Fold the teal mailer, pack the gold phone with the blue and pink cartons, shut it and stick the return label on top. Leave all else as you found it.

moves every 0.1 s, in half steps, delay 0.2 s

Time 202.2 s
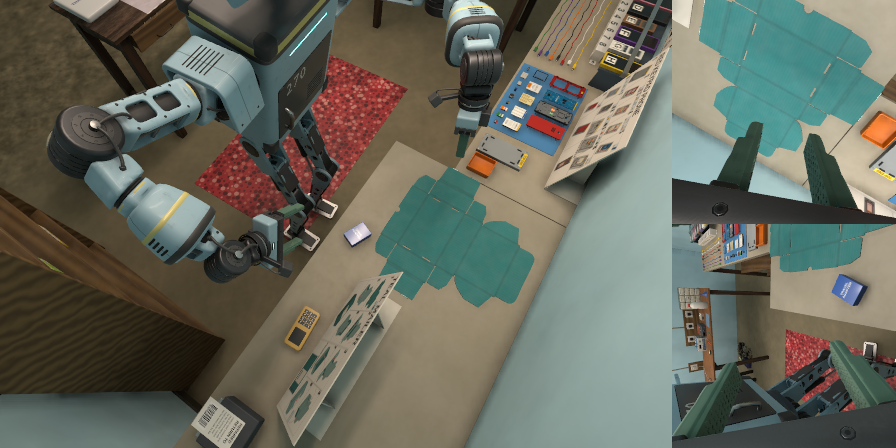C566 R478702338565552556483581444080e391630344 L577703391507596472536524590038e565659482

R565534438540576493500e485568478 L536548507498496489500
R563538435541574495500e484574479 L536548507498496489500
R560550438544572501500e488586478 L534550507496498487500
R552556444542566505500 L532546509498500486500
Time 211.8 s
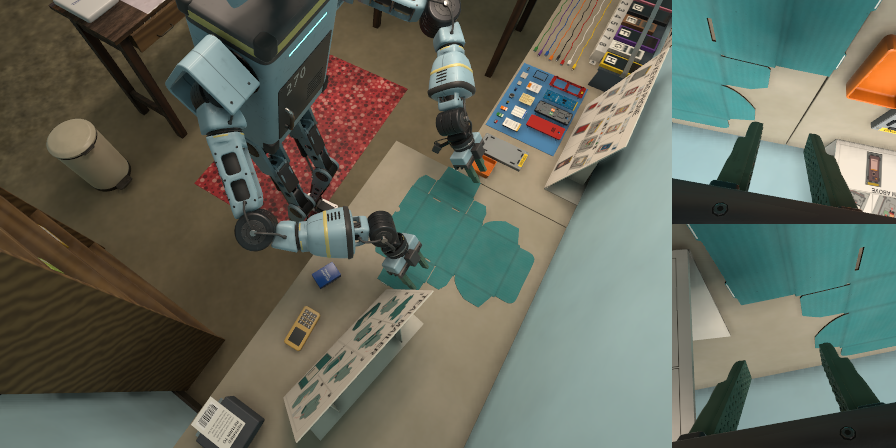C566 R553756322554576464555500584062e446711341 L606757404554576464555500583038e569685494

Re505464482
Re506462483
Re508464485
Re508464485
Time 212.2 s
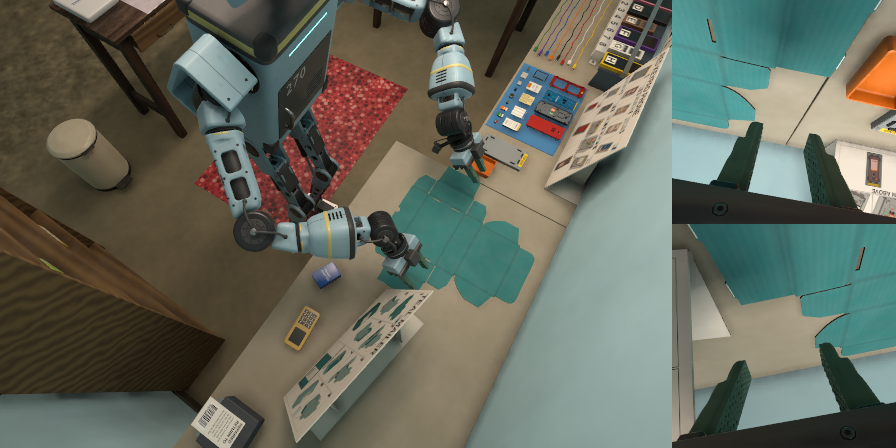C566 R553755322555576464555500584062e447703337 L606756404554576464555500583038e569685494

Re509462486
Re509462489
hold
hold
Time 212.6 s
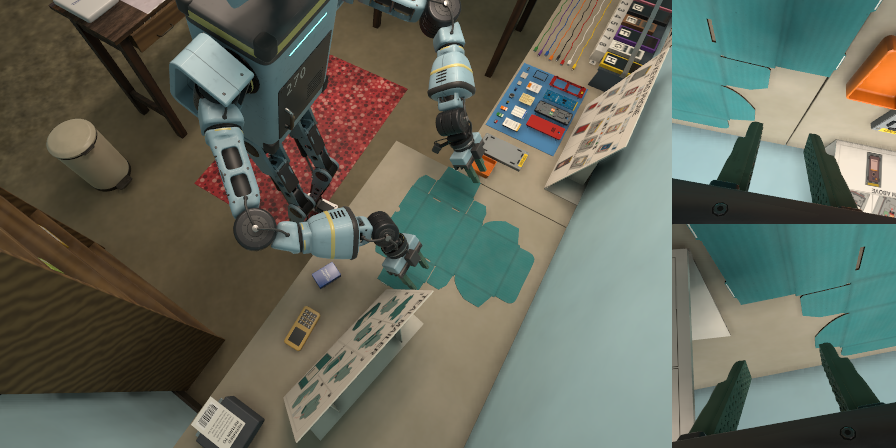C566 R553756322554576464555500584062e449695334 L606757404554576464555500583038e569685494

hold
hold
hold
hold
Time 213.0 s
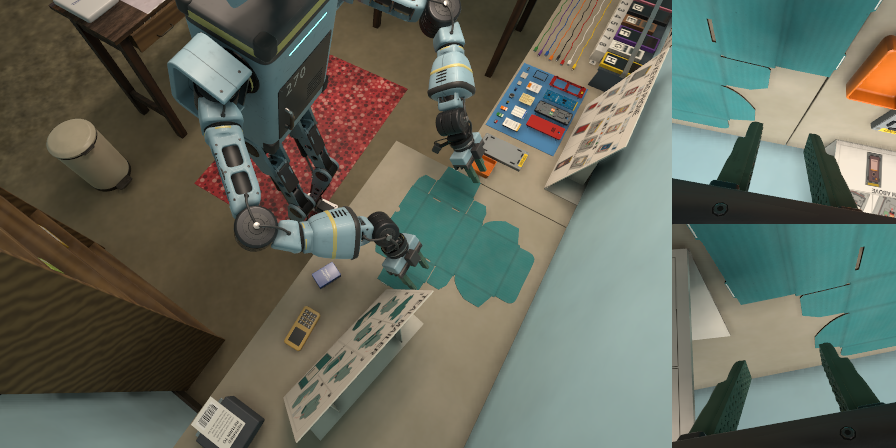C566 R553756322554576464555500584062e449695334 L606757404554576464555500583038e569685494

R490506492494530505500e525504510
R479512486487560512500e551512524
R476512489482570513500e568520536
R472512490481572515500e576522545
R471510492482572516500e581520553
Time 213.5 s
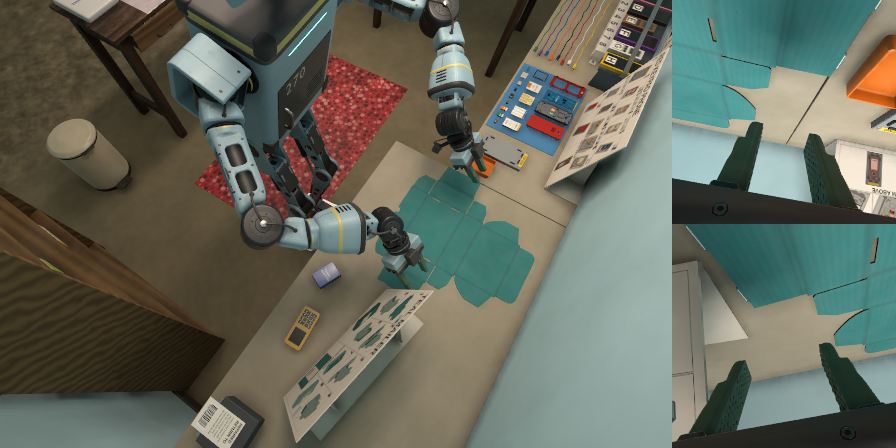C566 R550757320538576447576508565062e458697338 L606757404554576464555500583038e569685494

R472510493484572515500e583518562
R472508496482566513500e579516569
R475508499485560513500e574514573
R469506493488552511500e561508564
